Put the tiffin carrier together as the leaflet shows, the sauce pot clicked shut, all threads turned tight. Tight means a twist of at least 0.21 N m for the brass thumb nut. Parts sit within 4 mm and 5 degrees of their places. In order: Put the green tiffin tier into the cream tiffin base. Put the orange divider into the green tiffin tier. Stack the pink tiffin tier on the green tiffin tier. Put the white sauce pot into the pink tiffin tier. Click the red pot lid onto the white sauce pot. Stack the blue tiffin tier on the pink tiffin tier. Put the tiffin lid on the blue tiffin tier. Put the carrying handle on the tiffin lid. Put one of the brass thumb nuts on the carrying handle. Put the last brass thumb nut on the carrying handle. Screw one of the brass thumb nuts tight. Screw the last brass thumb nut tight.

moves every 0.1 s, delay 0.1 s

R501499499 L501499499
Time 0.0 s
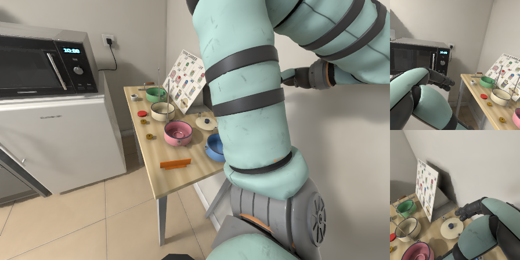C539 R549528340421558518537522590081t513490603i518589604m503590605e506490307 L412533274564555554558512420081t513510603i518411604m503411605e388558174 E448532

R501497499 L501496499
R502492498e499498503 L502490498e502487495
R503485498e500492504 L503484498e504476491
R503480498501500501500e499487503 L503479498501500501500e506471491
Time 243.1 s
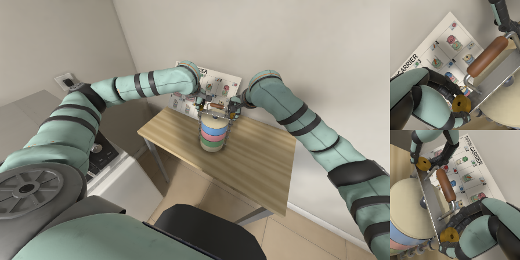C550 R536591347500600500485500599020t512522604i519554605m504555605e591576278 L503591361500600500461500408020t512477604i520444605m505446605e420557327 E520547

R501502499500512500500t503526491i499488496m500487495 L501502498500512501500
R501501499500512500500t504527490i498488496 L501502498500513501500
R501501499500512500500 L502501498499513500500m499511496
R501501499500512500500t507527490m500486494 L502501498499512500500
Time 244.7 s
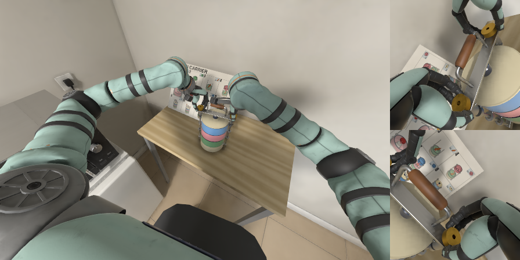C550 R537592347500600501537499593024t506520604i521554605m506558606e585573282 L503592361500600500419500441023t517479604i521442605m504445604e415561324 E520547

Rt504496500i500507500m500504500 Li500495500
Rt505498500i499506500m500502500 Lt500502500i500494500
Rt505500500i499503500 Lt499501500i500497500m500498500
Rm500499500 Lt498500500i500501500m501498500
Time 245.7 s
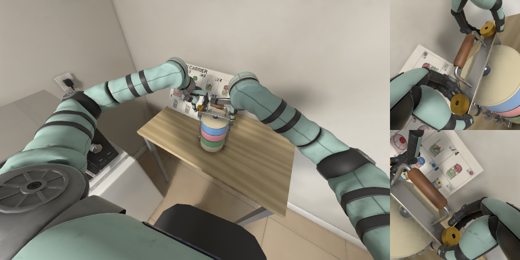C550 R536592347500600501537499593031t512518604i520562605m506561606e585573282 L503592361500600500419500441031t514482604i520439605m505439604e415561324 E520547

R501495498500488500500 L501495498501488500500t499500500
R501496498500480500500 L501495498501480501500
R501497498500474500500e511510491 L502497498500474501500
R502498498500472500500 L502498499500472500500
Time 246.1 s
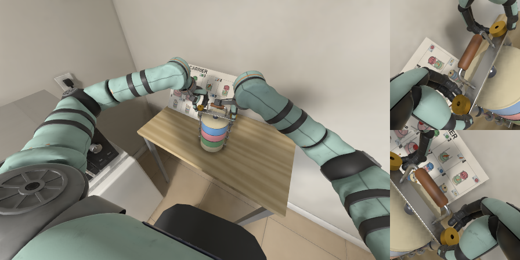C550 R537591347501600500515500599031t512518604i520562605m506561606e589575280 L503591361500600500435500424031t513482604i520439605m505439605e418558326 E520547

R501499498500473500500 L501498499500473500500
R501499499500483500500 L500498499500483500500
L500498499501494500500
hold
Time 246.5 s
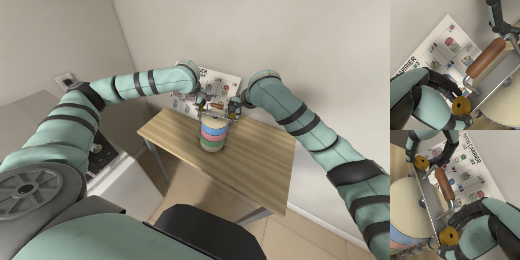C550 R537591347501600500483500599031t512518604i520562605m506561606e591576278 L503591361500600500462500408031t513482604i520439605m505439605e420555327 E520547

R499498498t501502500i500498500m500496500 Lt500498500i500502500m500503500
Rt501508500i500492500m500494500 Lt500493500i500508500m500505500
Rt500504500i500490500 Lt500491500i500509500m501505499
Rt500499500i500495500m500494500 Lt500497500i500505500m501505500
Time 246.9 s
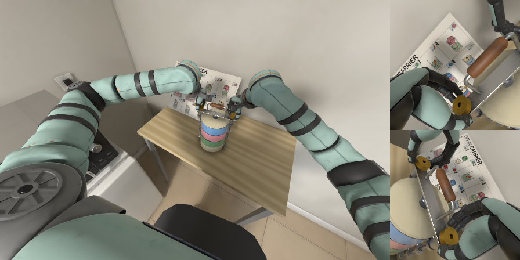C550 R537591347501600500484500599025t513520605i520557605m506557606e591576278 L503591361500600500462500407024t513479604i520442605m505443605e421555327 E520547

Rt500501500i500500499m500498500 Lt500501500i500501500m500501500
Rt501512497i499496498m499494497 Lt501490497i499505498m500505498
Rt502522493i499491497m499491495 Lt502479494i499510497m499509496
Rt502521494i499492498 Lt503473490i498513496m499511495
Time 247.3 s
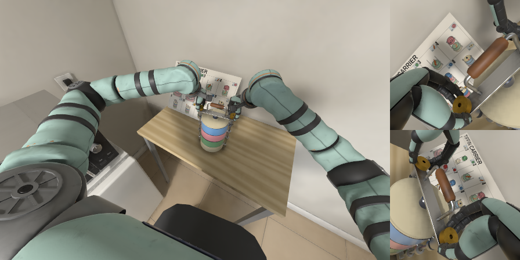C550 R537591347500600500484500599022t513521604i520555605m505555605e591576278 L503591361500600500462500408022t513479604i520444605m505445605e421555327 E520547

Ri499492498
Lt501481494i498511497m500509497
Rt501519494i499491497m500490496 Lt501483495i499511497m500508497
R500500499 L501501499
R500502499500501500500t501520493 L501503498500502500500t501482494
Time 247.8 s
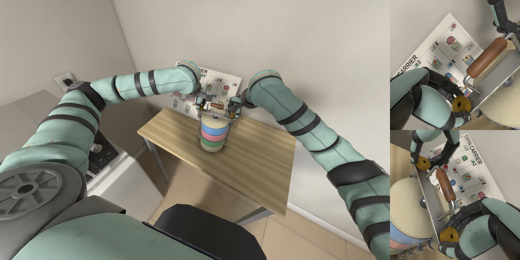C550 R537591347500600500484500599020t513522604i520555605m506556605e591576278 L503591361500600500462500408020t513477604i520444605m505445605e421556327 E520547

R501502499500505501500t501521493 L501502498500506500500t502480494
R501501499500510501500t502523492i498490498m499488496 L500502499499510500500t502478492i498512496m500510496e497508498
R501501499500512500500t502525491i498489497m499487495 L500502499499511500500t502476491i498513496m500511496
R501501499500512499500 L501502498500512500500t501475490i497514495
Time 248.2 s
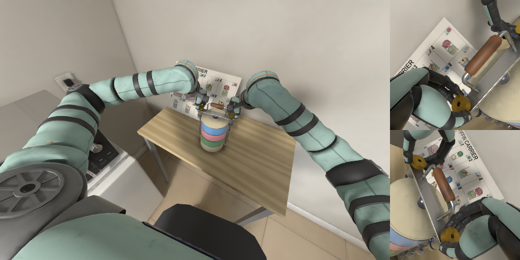C550 R537591347500600500496500600020t512523604i520554605m506556605e590576279 L503591361500600500451500413020t515477604i521444605m504446604e419558327 E520547

R501501499500512500500 L501502498500512500500
R502501499500512500500t505525490 L501501499500512501500i498515495
R502501499500512500500 L501501498500512501500
R502501499500512500500 L502502498499512500500t496476491m501510496
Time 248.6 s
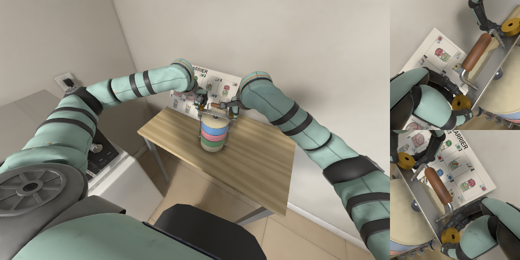C550 R537591347500600501513499599019t509523604i520552605m506556605e588575280 L503591361500600501437500423019t516476604i520443605m504447604e417559326 E520547

R502501499500512500500t508526490i498491497m499486494 L502502498499513500500
R502501498500512500500 L502501497500513500500
R503501498500512500500 L502501497500512500500i498517495m501507498
R503501499500512500500t508520494i499494498m499489496 L502501497499511500500t499481493i498513496m500505498
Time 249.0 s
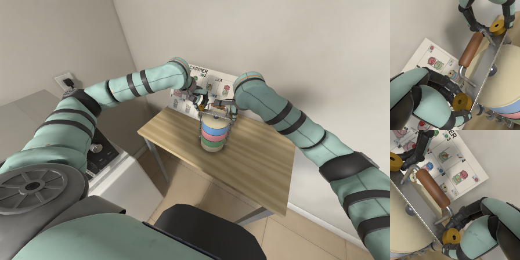C550 R537592347500600501530499595019t508522604i520551604m507557605e586574282 L503591361500600501424501435018t515476604i520443606m505449604e416560325 E520547

R502501499500508500500t503507499i500498500m499496499 L502501497499508500500t499493498i499505499m500501499
Rt497498500i501503501m500501500 Lt504503501i500499500m500496501
R502499498t494493500i501505501 Lt504510503i501495501m500494502
Rt495493500i500505500m500503500 Lt502510502i501493501m500495501
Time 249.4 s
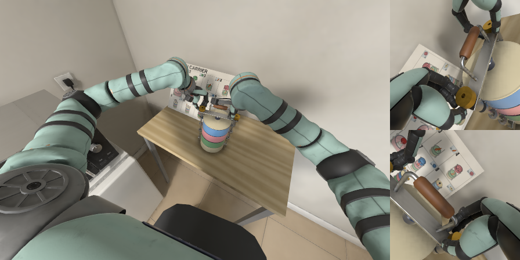C550 R537592347500600501536499593018t511524604i520551604m506557605e585573282 L503592361500600500420500440015t513474603i520444605m505449603e415561324 E520547

Rt497495500i500504500m500503500 Lt501506500i500495500m500496500
Rt499495500i500506500m500504500 Lt502505500i500495500m499495500
Rt502497501i500506501m500504500 Lt502504500i500497500
Rt504498501i500505501m499502500 L502498498t503503500i500499500
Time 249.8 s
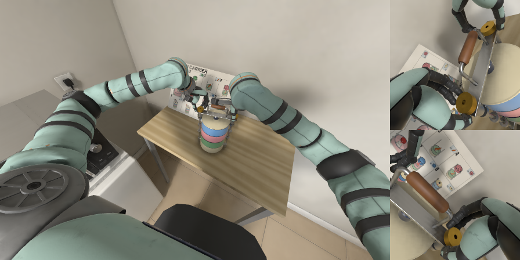C550 R537592347500600501536499593030t508517604i520557604m506562605e585573282 L503592361500600500420500440030t513483604i521438605m504443604e415561324 E520547

Rt504500501i500503501m499500500
Ri500502500m499499500 Lt504499499
Lt504497499
Ri500501500m500499500
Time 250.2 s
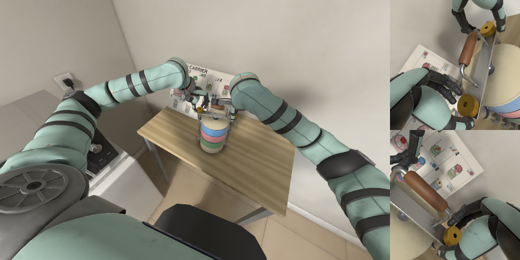C550 R537592347500600501536499593031t512517605i520560605m505562605e585573282 L503592361500600500420500441033t514486604i521438605m504442604e415561324 E520547

Lt503496500
L501498498t503496500
Rt501498500i500503500m500502500 Lt503500500i500496500m501494501
R502498498 L500498497t502502500i500495500m501493501
R503497498i500502500m500502500 L499498496t501502501m501493501
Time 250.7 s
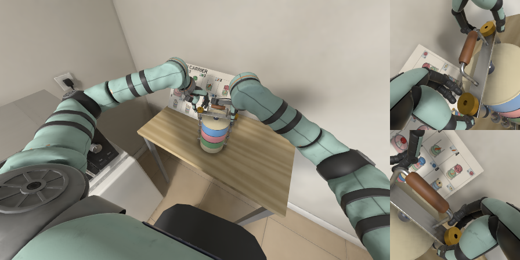C550 R537592347500600501536499593034t513516605i520563605m505563605e585573282 L503592360500600500420500441037t515486604i521435605m504438604e415561324 E520547

R504497498t500499500 L499497495t500502501
R503497498 L500497494i499500500
R502498498 L501497493
L501498493t500499500
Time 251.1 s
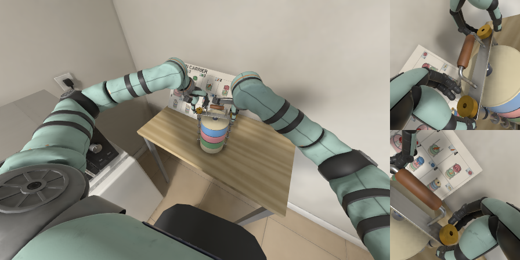C550 R538592347500600501536499593035t513515605i520564605m505563605e585573282 L503592359500600500420500441042t514488605i520434605m505435605e414560324 E520547

L501498493t499499500
R500498499 L501498494m500499501
L501498496
Lt499500500
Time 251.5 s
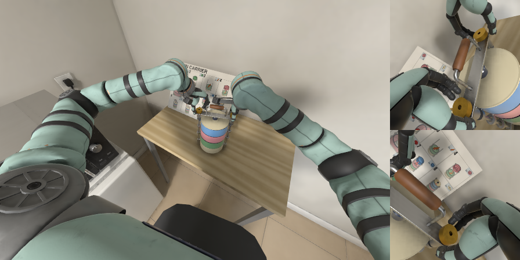C550 R538591347500600501536499593036t513515605i520564605m505563605e585573282 L503591357500600500420500440041t513487605i520434605m505434606e414560324 E520547

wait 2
R500497499500494500500t500502500i500499500m500499500 L499496497501494500500t500495500i500505500m500505500
R499495500500487500500t500508499i499496500m500496499 L497495496501487500500t500493499i500503500m500504499
R499495499500480500500t500503500i500499500m500499500 L498496496500480501500t500498500m500503500
R500497498500474500500t500508498i500496499m500496499 L500497497500474501500t500497499i500502499m500502499
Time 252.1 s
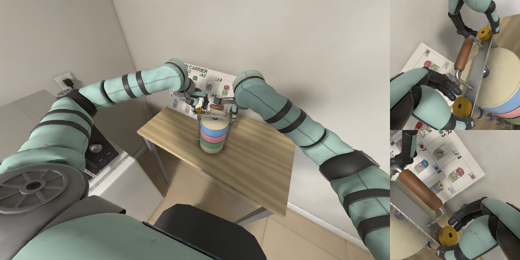C550 R537591347500600501524499597030t513519604i520562605m505561605e588574281 L502591356500600500428500430033t513483604i520437605m505437605e414558324 E520547

R502498499500471500500t500498500i501500500m500500501 L501498498500470500500t500490498i500506499m500506499
R502499499500472500500 L502498499500472500500t500497500i500502500m500502500
R501499499500483501500t500496501i500501501 L501498499500483500500t500492499i500504500m500504499
R500499499500494501500 L500499499500494500500t500504501i500498501m500498501
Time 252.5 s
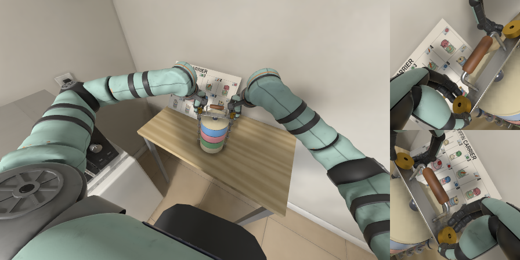C550 R537590348500600501484499599029t513519604i521561605m505561606e591576278 L502590356500600500462500408026t512479604i520441605m505441605e419554327 E520547

Rt500499500 L500499499t500504500
Rt500503500i500496500m500496500 Lt501503500i500502500m500501500
Rt500506500i500494500m500494500 Lt501500500i500506500m500505500
Ri500493500m500494500 Lt501500500
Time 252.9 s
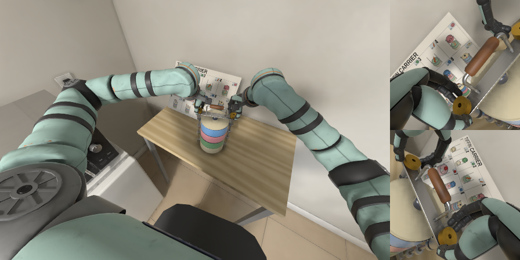C550 R537590348500600501481499598028t513519605i520559606m505559606e592576278 L502590356500600500464500407029t513482604i520441605m505441605e419554327 E520547

Rt500501500i500493500m500494500 Li500505500m500504500
Rt500506499i499497499m500497499 Lt500496499i500503499m500501499
Rt501515496i499494498m500493497 Lt500487498i499506498m500505498
Rt502524492i498491496m499490495 Lt501479494i499510496m500509496
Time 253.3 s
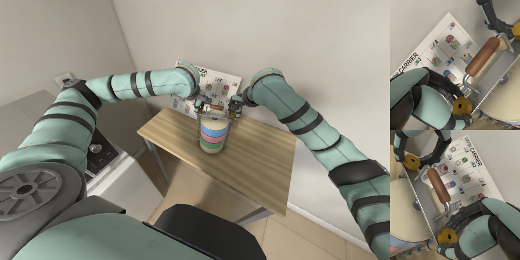C550 R537590347500600500481499598022t513520605i520554606m506555606e592576278 L502590356500600500464500407023t513480604i520445605m505444605e419554327 E520547

Rt502525491i498490496m499489495 Lt502477493i498512496m500511496
Rt502525491i498488496m499487495 Lt502478493i498513496m500512496
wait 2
R500500498t501524491 L500500498m499511495
R500502498500502500500 L500502498500502500500
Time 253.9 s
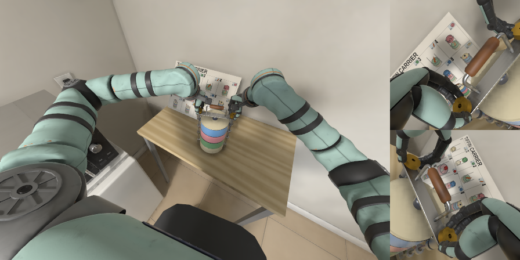C550 R537591347500600501482499598020t514522604i520554605m505555606e592576278 L502591356500600500464500407021t514479604i519445605m505445605e419554327 E520547

R501502498500506500500 L500502498500506500500
R501502499500509500500e495503502 L500502498500510500500
R500502499500511500500 L500502498500511500500
R501501499500512500500 L500501498500512500500
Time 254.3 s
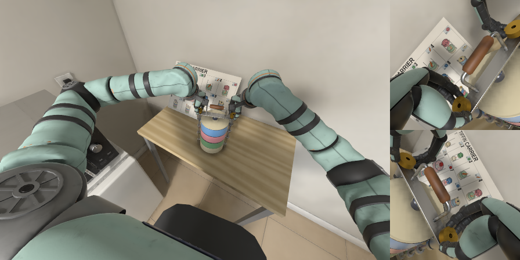C550 R537591348500600501494499600019t511523604i520554605m505555606e590576279 L502591356500600500453500412020t515478604i519445605m504446604e417555326 E520547

R501501499500512500500 L501501498500512500500t499478492m500510496
R501501499500512500500 L501501498500511500500
L501501498500508500500
Rt507524492m500487494
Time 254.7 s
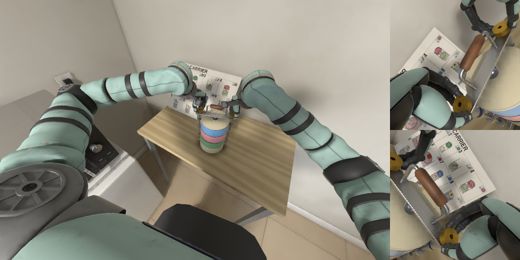C550 R537591348500600501508499600019t508523604i520553605m505555606e589575280 L502591356500600501440501420020t515478604i519444605m504447604e415557325 E520547

R502501498499501500500 Lt498479493i499515495m500508497
Rt509524492 L502501498499500501500
hold
hold
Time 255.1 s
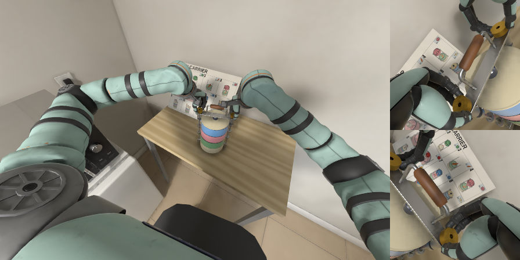C550 R537591348500600500509500600019t509523604i521553605m505555605e589575280 L502591356500600500440500420020t514478604i520445605m504447604e415557325 E520547

R501499499500500500500 L501498499500500500500
hold
R501499498t509525491
hold
R501499499500500500500
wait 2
Rt510525491 Lt498478492m501508497
Rt510524492 Lt498479493i498513496
Rt505512498i499495499m500494498 Lt499490498i499506499m500504499
Rt499500500i500501500m500500501 Lt501500500i500499500m499500500
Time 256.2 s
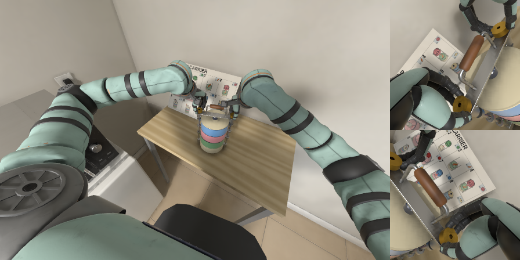C550 R537591348500600500508500600021t511521605i521553605m505556606e589575280 L502591356500600500440500420021t514479604i520444606m504447605e415556325 E520547

Rt499499500m500501500 Lt500501500m499499500
Rt499499500i500502500m500502500 Lt500501500i500499500m500498500
Rt500499499i500502500m500502499 Lt499502500i500498500m500498500
Rt500498500i500503500m500503500 Lt499503500i500497500m500497500
R500498498t501496500i500506500m500504500 Lt500504500i500496500m500496500
Rt502497500i499505500m500503500 Lt500502500
Rt502499500 Lt499500500m501497500
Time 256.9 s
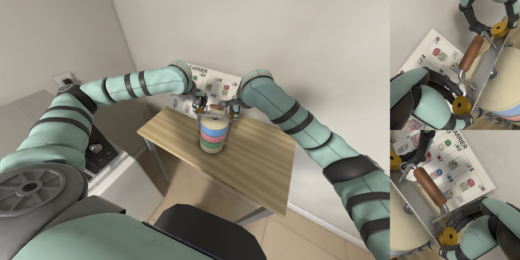C550 R537591347500600500508500600030t510517604i521559605m505560606e588575280 L502591356500600500440500420030t514483604i520440606m504442605e415556325 E520547

hold
Rt501501500
Lm501499501
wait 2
R502499498500495500500 L501498497500495500500
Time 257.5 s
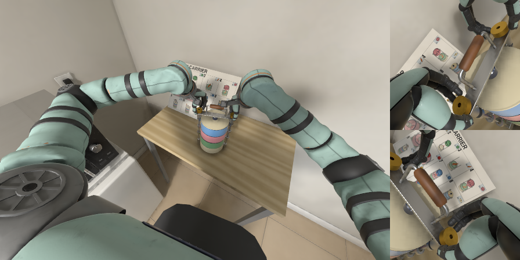C550 R537591347500600500508500600031t512517604i520561605m505561606e588575280 L502591356500600500440500420031t513483604i520439606m505439606e415556325 E520547

R502499498500489500500 L501498496500488500500
R502498498500482500500 L501498497500481500500
R502498498500480500500 L501498498500478501500
R502499499501487500500 L501498498501486501500
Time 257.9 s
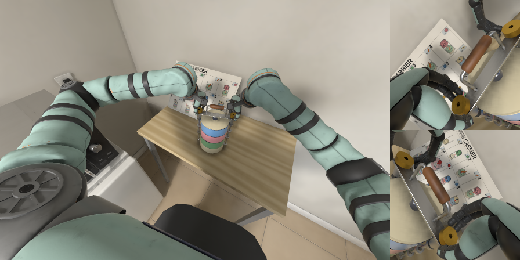C550 R537591347500600500485500599031t512517604i520561605m505561606e591576278 L502591356500600500462500407031t513483604i520439606m505439606e419554327 E520547

L501498499501495500500
R499498498500499500500
R499498498t500503500i500497500m500497500 Lt500497500i500504500m500504500
Rt500508500i500495500m500494500 Lt500495500i500506500m500506500
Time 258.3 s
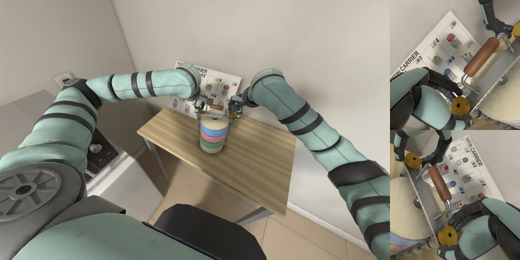C550 R537591347500600501480499598030t512518604i520561605m505561606e591576278 L502591356500600500466500406030t513482604i520439606m505440606e420553327 E520547

Rt500505500 Li500506500
Rt500501500i500495500m500494500 Lt500496500i499507499m500501499
Rt500499500i500495500m500499500 Li499504499m500503498
Rt501510498i500496499m500495498 Lt501487497i499507498m500508497
Rt502520494i499493497m499491496 Lt501482494i499509497m499510496
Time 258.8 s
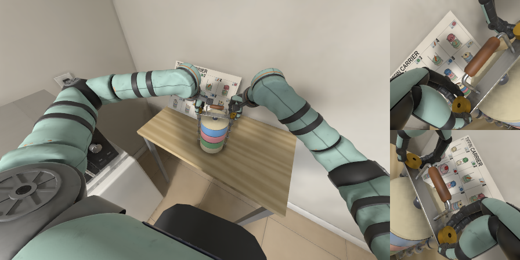C550 R537591347500600501481500598023t513520605i520556606m506556606e591576277 L502591356500600500466500406022t513479605i520444606m506444605e420553327 E520547

Rt503528490i498489496m499488494 Lm499509497
Lt501482494i498510497m499510497
Rt502525491i498488497m500488495 L500498498t501483495
R500499499
R500501499i498488496 L500501498
R500502498500502500500 L500503498500502500500
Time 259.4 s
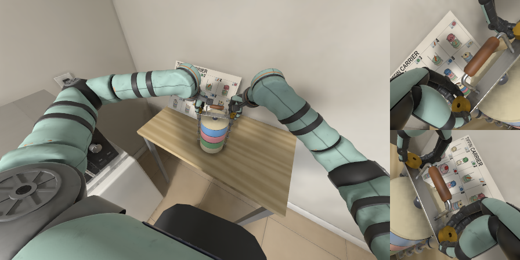C550 R537591347500600501481499598020t513522604i520555605m505555605e591576277 L502591356500600500466500406021t513478604i520445605m505444605e420553327 E520547

R500502499500506500500 L500502498499507500500t501482494
R500502499500510500500 L500502498499511500500t501479493i499512497m500511496
R500502499500511501500 L500502498500513500500t501477492i499513496m500512495
R501502499500512500500 L500501499500513501500t501476492i498514496m500513495
